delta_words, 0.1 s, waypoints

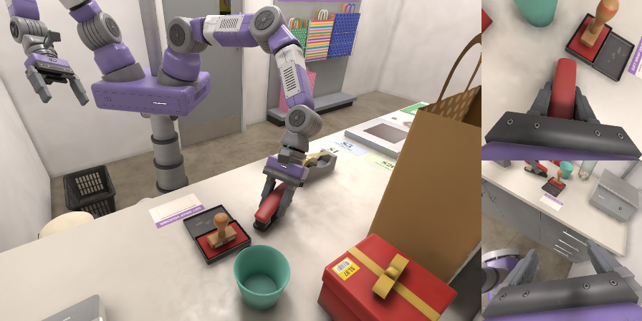R -482 233 683, 51 68 -52, -36 -38 -85, 94. L 83 434 467, -32 84 -43, -80 0 59, 40. Camera 1366, 0 54 84, 100 -1 0

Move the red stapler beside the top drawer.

R right 0 L up 39 tipaway 0 close 18
